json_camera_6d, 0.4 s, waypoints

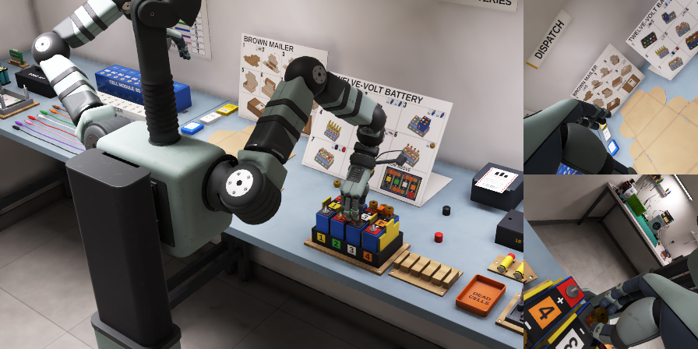R 234 97 1731, 5 87 49, -54 44 -71, 19, tips 12 23 105, 20 55 106, 5 56 106, -8 34 55. L -241 -312 1948, 6 87 50, -63 42 -66, 81, tips 13 10 103, 18 -89 104, 3 -89 105, -11 -90 102. Base. Camera 1087, -6 -87 -50
{"right": {"position": [0.234, 0.097, 1.731], "rotation": [0.838, 0.230, -0.495, -0.543, 0.441, -0.714], "gripper": 0.019, "thumb": [0.012, 0.023, 0.105], "index": [0.020, 0.055, 0.106], "middle": [0.005, 0.056, 0.106], "ring": [-0.008, 0.034, 0.055]}, "left": {"position": [-0.241, -0.312, 1.948], "rotation": [0.775, 0.275, -0.569, -0.629, 0.416, -0.656], "gripper": 0.081, "thumb": [0.013, 0.010, 0.103], "index": [0.018, -0.089, 0.104], "middle": [0.003, -0.089, 0.105], "ring": [-0.011, -0.090, 0.102]}, "base": [0.000, 0.000, 0.000]}

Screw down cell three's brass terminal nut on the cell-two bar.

{"right": {"position": [0.235, 0.098, 1.730], "rotation": [0.460, 0.422, -0.781, -0.886, 0.273, -0.374], "gripper": 0.000, "thumb": [0.015, 0.045, 0.096], "index": [0.019, 0.043, 0.102], "middle": [0.005, 0.044, 0.101], "ring": [-0.008, 0.034, 0.053]}, "left": {"position": [-0.240, -0.312, 1.948], "rotation": [0.775, 0.275, -0.569, -0.629, 0.416, -0.656], "gripper": 0.081, "thumb": [0.013, 0.010, 0.103], "index": [0.018, -0.089, 0.104], "middle": [0.003, -0.089, 0.105], "ring": [-0.011, -0.090, 0.102]}, "base": [0.000, 0.000, 0.000]}
